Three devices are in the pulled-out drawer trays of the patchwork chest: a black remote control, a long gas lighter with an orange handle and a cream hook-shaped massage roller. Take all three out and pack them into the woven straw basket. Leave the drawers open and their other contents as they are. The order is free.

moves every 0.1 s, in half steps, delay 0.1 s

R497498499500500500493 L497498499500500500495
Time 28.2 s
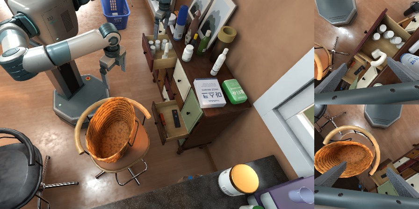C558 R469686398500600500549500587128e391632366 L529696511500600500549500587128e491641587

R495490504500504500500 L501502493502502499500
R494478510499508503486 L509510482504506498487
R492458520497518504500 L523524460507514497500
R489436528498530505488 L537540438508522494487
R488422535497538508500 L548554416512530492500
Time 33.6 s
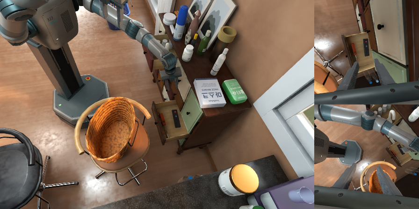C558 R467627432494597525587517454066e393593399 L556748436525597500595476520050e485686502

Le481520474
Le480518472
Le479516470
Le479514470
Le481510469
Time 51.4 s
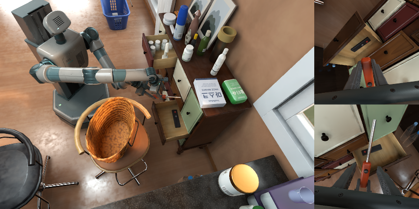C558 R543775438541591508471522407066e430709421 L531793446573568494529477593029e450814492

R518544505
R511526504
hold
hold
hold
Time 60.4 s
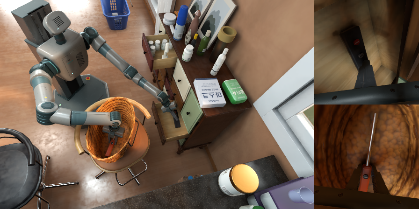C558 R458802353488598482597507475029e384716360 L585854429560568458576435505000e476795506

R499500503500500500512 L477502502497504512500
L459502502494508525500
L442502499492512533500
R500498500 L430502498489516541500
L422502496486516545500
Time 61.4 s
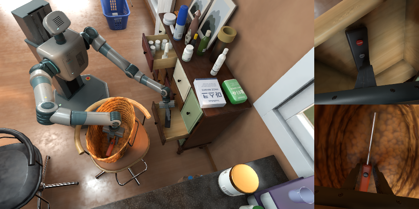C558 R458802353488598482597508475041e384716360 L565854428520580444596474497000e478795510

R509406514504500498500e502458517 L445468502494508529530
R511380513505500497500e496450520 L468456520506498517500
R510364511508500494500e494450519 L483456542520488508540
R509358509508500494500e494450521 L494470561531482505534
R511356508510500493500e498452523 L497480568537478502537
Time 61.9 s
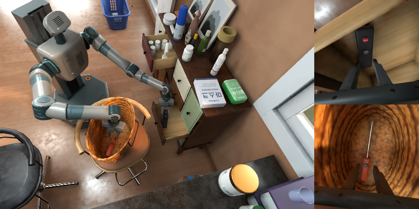C558 R460782355490598485597506476041e382707363 L557849431507584446599490497055e479794512

R511356508510502493500e504454527 L500486560534480501500
R511356508510500493500e509456529 L500492547527486500500
R511356508511500495500e515458535 L501494529516492501500
R509356509511500495500e521458539 L501496515
R509356509511500495500e530458548 L499498507
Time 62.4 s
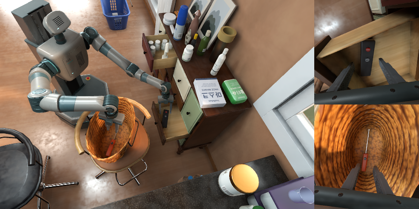C558 R463753356494600492597503476041e382697368 L557847441511592463599490506079e480795513

R509362509510500493500
R508386507508500494500
R505416506
R502450504
hold
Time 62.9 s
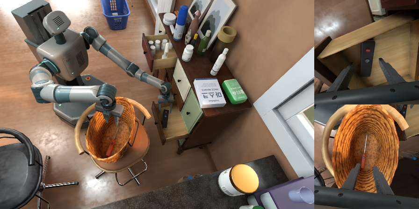C558 R465730357498600498597501476041e386689376 L557847441511593464599490506079e480794513

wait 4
R499498503
hold
L496498502
hold
hold
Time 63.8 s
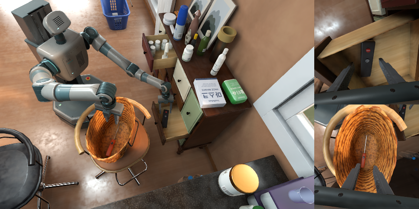C558 R465728357498600498597501476041e387689377 L557847441511593464599490506079e480794513

hold
L501500502499506498500
L504504498496514497495
L507514497496526495500
L510524493494534496500
L506538495496528495500
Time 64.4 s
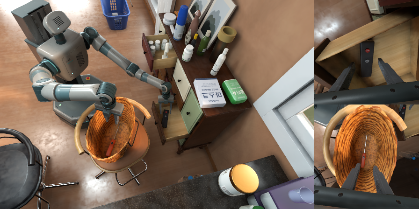C558 R465728357498600498597501476041e387689377 L558848441510592462599489500074e480794513

L503546496496518497500
L497546499
L498534501
L498520501
hold
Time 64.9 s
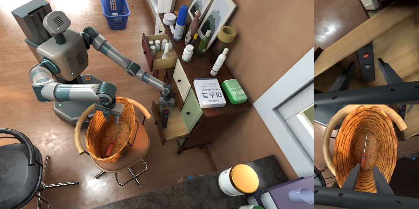C558 R465728357498600498597501476041e387689377 L559856440506591459598488487074e482789511

hold
hold
hold
L497498504500500500460
L497498504500500500460
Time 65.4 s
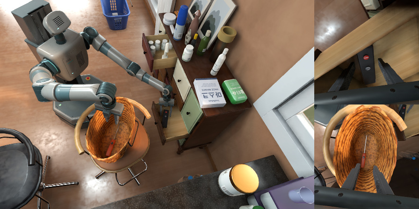C558 R465728357498600498597501476041e387689377 L559858439506591459598488487072e482788511

L497496504500500500460
L496496502500500500490
L496496502500500500490
L496496502500500500490
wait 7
L495494503
hold
hold
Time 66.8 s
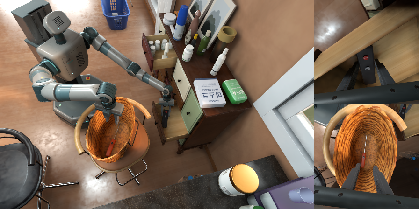C558 R465728357498600498597501476041e387689377 L559858439506591460598488487051e482788510

L497496504
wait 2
R506500513502506499503 L498486501499498498500
R518500524504514498509 L500476496498496496500
R538504546508526498500 L509464478497488488500
R556506564510534497506 L519454457494478478500
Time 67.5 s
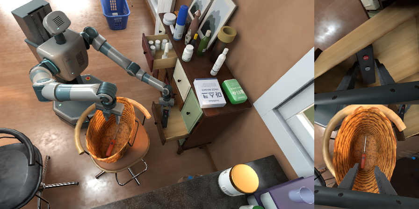C558 R466728358499600499596501473050e388689378 L559856439507591460598487488051e481790511

R567510579512542497500 L521444434492470475500
R572514585513546496505 L517438421490464476500
R573514587514548493500 L506428417487460482500
R572516585514548493505 L497424426484458485500
R572516585514548491500 L488420448481460489500
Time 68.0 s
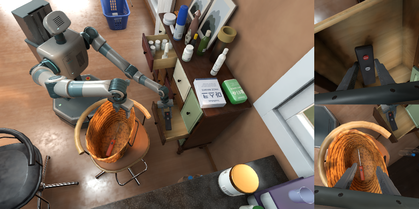C558 R479730373502600507585502448061e399691385 L562846427528587459596473508051e477795507

R571518586512546492505 L482416471480460490500
R571518586511546490500e534510533 L474412497480460490500
R571520588513548489504e530508530 L468410518480460490500
R570522584512548488500 L466408530480460490500
R570522584512548488503 L461408534481460489500
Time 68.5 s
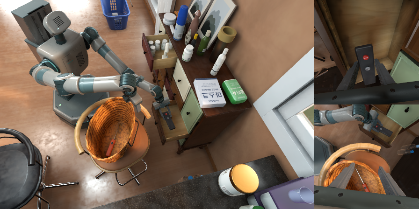C558 R494734389511599513564504423075e406693392 L559830422546579459587470538051e470804506

R569524582509548487500 L459406535483460488500e463540492
R569524582509548487500 L458404536483460488500
R569526582508548485500 L456402537485460487500
R566526581508548485505 L454398538485460487500
R565528579508548485500 L451396537487458486500
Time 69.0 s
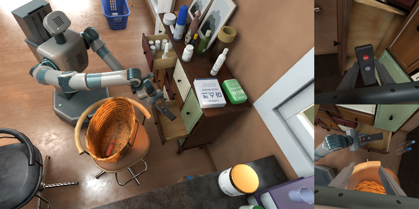C558 R509739405523596514535505407078e409693396 L551811428562569464571470564051e463812506

R565530579506548484500 L449392536487458486500
R565532579506548484500e525494548 L447390537487458486500
R565532579503548483500 L443388539489458486500
R563532580503548483500 L441386540489458486500
R563534579503548483503 L441388538490460485500
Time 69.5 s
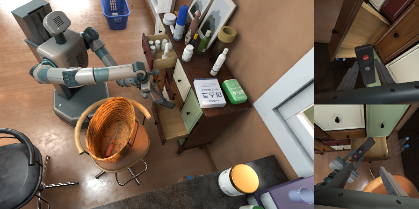C558 R522746421537593507503507400083e413692404 L541791436577560478546472584051e458812499

R562536577501546484500 L447404532492466488500
R560536573501546484500 L459426525494474492500
R549530561499538485500 L475452517497484495500
R535522545499528489500
R519510526498516492500
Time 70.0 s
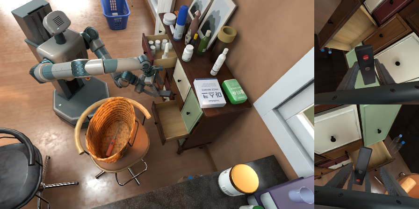C558 R535754435546588494472509404086e421692419 L532773442584553492525475594051e456807491

R509504514
hold
hold
hold
hold
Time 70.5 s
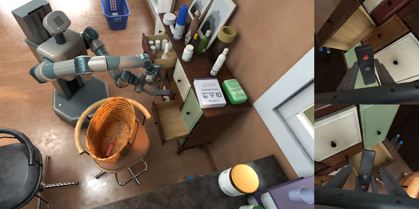C558 R538755439549587490466509406086e422692424 L531772443585553493523474594051e456806491

hold
R497498499
R495498498 L500498500
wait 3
R498498501
hold
hold
R504510500
R511522499
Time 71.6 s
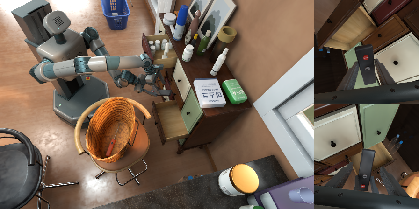C558 R538755438549587491466509406086e422692424 L532772442585553493523474594051e456806491

R521540497e529550499
R527550496e536566496 L499498498
R527550496500502500500e534566497
R522542496
R514524497 L498496501
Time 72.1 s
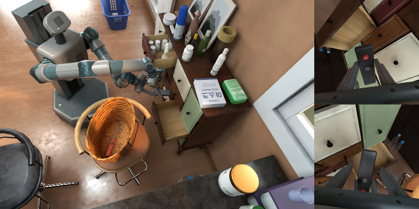C558 R542763438548587491466509406086e426700423 L532773442585553493523474594051e456806491

hold
hold
hold
R498498501500500500460
R498498501500500500460
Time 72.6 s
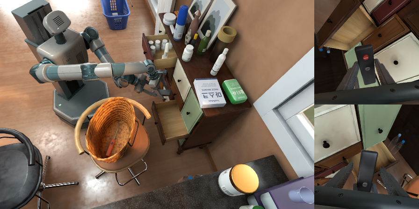C558 R544766437548587490465509407086e428703424 L532773442585553493523474594051e456806491

R498498501500500500460
R496498502500500500460 L497496499499500498500
R496498502500500500490 L497498499499500498540
R496498502500500500490 L497498499499500498540
R496498502502500499490 L497498499500500500540
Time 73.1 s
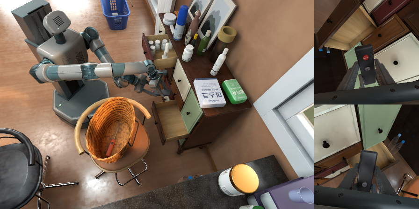C558 R544766437548587490465509407050e428703424 L532773442585553494523475594051e456806491

L498498501500500500514
L495496503499500498500
L472486507496504491500
L445476511492510484500
L425468514489514477500
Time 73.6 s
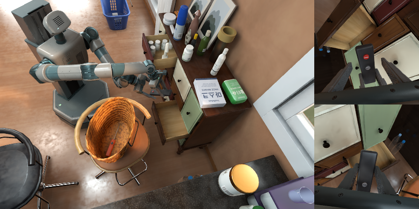C558 R544766437549587491465509407050e428703423 L531772442585552493523475594093e456807491

L418466513488516475500
L438476510
hold
L486492503498502496500
hold
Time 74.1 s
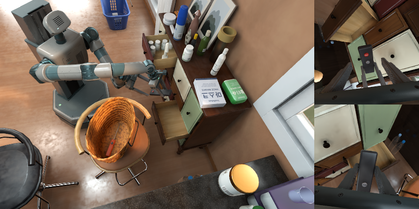C558 R544766437549587491465510407050e428703423 L518767445590539482528478593093e451815495

hold
L498498501
R498494501 L498496501
R498488501e504502505 L498490501e504492505
R498480501e504492505 L498480501e504482505
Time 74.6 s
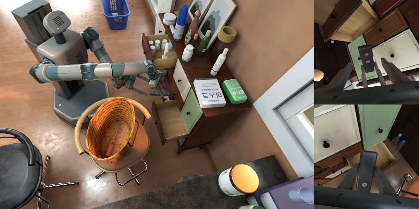C558 R544766437549587491465510407050e428703423 L518767445590539482528478593093e451816495

R498468501e504478505 L498470501e504472505
R497458499e504468503 L498458501e501462502
R496446500e504460503 L498448501e500452500
R496436500e504454505 L498438501e503442496
R496434502e504454505 L498436501e503442496
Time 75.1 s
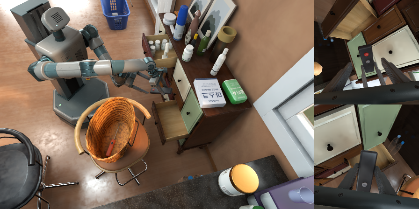C558 R544759437549587491465510407050e428697424 L518760445590539482528478593093e451810495

R498438501e504456505 L498440501e502444499
R498444501e506456504 L498442501e500446500
R497442499e505454502 L498440501e500444500
R496442500e505452502 L497442499e499446503
R496440500e505452502 L497442499e501446502
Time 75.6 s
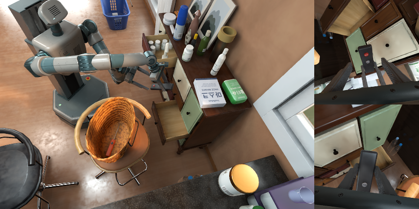C558 R544747437549587491465509407050e428686424 L518748445590539482528478593093e452798495

R496444502e505454502 L497444499e499448503
R498442501e506454504 L498442501e501446502
R498444501e506454504 L498442501e499446503
R498440501e506452504 L498440501e500444500
R496442500e505452502 L498442501e499446503
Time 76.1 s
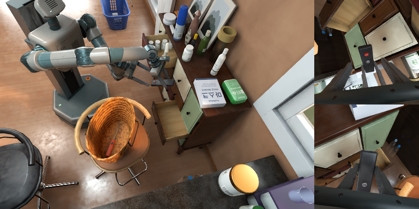C558 R544736437549587491465509407050e428675424 L518737445590539482528478593093e452787495

R496442500e505454502 L498444501e499446503
R496440500e505454502 L498442501e501446502
R496442502e505454502 L498444501e501446502
R496444502e506454504 L498444501e499448503
R496442502e506454504 L498444501e498446501
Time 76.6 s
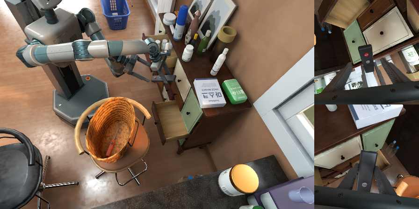C558 R544725437549587491465509407050e428664424 L518726445590539482528478593093e452776495

R498442501e506454504 L498442501e500446500
R497444499e506456504 L498444501e499446503
R497444499e505456502 L498444501e499446503
R496442500e505454502 L498442501e499446503
R496440502e505454502 L497440499e500444500
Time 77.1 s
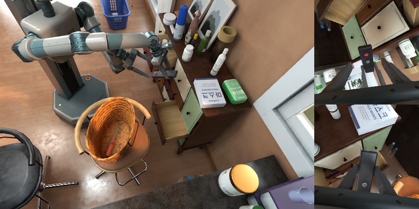C558 R544714437549587491465509407050e428653424 L518715445590539482528478593093e452765495

R496442502e506454504 L497442499e501446502
R496442502e506454504 L496442500e501446502
R496444500e506454504 L498444501e499446503
R496444500e505454502 L498444501e499448503
R496448500e505456502 L498450501e498452505
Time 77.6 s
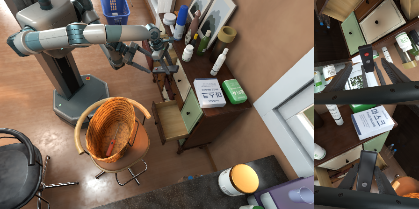C558 R544703437549587491465509407050e428642424 L518704445590539482528478593093e452754495

R496458502e507462501 L498458501e495458507
R498468501e507474501 L496470502e496470506
L498482501
hold
L498494501
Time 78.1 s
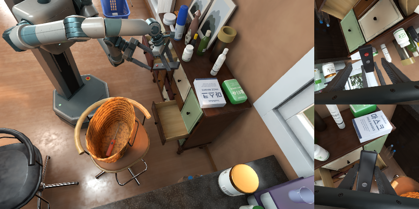C558 R544697437549587491465510407050e428633424 L518697445590539482528478593093e451746496

hold
hold
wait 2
R492498497498494501500 L500498500498504496496
R487502491499486503500 L503498501496510491487
R475508481498474505500 L508500503493522486500
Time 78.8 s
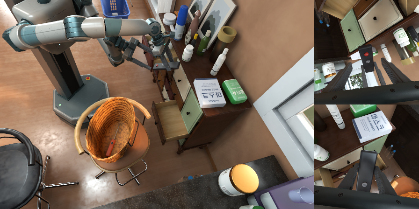C558 R544696437549587491466509407050e428633423 L518697445590539481528478593093e451746496

R465514470499464507500 L512500503492534484493
R456522459499458507500 L513500505493542486500
R449526449497454508500 L513500505494546492496
R443528441497452508500 L512496506497546499500
R437528435497450508500 L510494506502546504497
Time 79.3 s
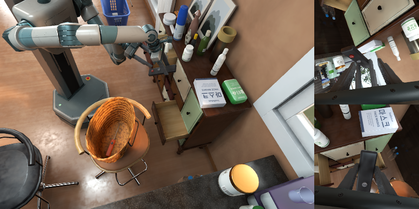C558 R538700431546589501488507401050e424634410 L520698445587530460546479586069e453753508

R432530429498452510500 L507494505505546506500
R428532424497452508500 L505494506509544509500
R426534420495452509500 L504494505510544511500
R423536419495450509500 L503494505512542512497
R422534418495450507500 L503494505515540513500
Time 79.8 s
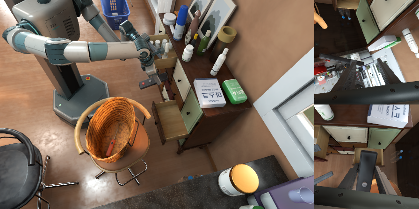C558 R525707417539591513521505402050e415639391 L523697446569535437571479567066e462751519

R422534418495452507500e461536432 L503492505517540512500
R424534417495452507500 L503492505519538511500
R425534419493452508500 L503492505520538510500
R423536419492452506500 L501492506522536509500e562434537
R422536418492452506500 L503492505524536508497e566426548
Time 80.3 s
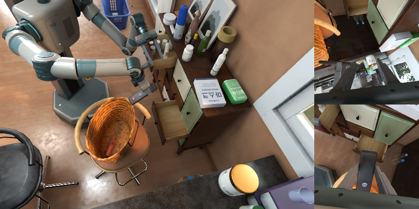C558 R510714400528594521553503415050e406646376 L524697447547548426588479542063e473742524

R422536418491452504500 L501494506526536507500e567420556
R422536418491452504500 L502492508526534507500e562416554
R422534418491452504500 L502492508525534506500e558414552
R422536418491452504500 L502492508524532504500e550416544
R422536418491452504500 L501494506521526503500e540428536
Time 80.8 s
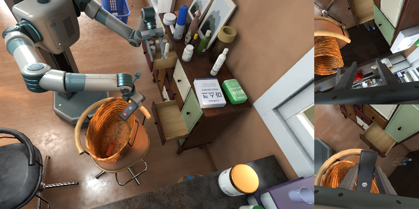C558 R495722384518596523578500437050e397652366 L524696447526563427596478516060e486726534

R422536418490452503500 L501494506516520501500
R423534419492452502500 L498496505
R427534422492454502500 Le507484505
R440528436492462502500
R454520451494472501500
